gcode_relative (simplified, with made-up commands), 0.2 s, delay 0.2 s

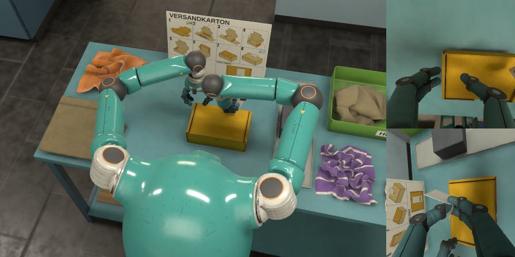R 466 -56 986, 38 -26 -88, -92 0 -40, 0, tips 0 -5 145, 12 2 146, -12 4 146. L 487 90 932, 0 1 -100, 0 -100 -1, 36, tips 0 27 146, 12 -26 147, -12 -26 147. Base. Camera -466 -176 2287, 52 16 -84, 22 -97 -5

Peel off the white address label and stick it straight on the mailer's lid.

T1 G91 G1 X-0.4 Y8.9 Z-0.8
T2 G91 G1 X0.0 Y0.0 Z0.0 A0.0 B0.0 C0.0 S36.6
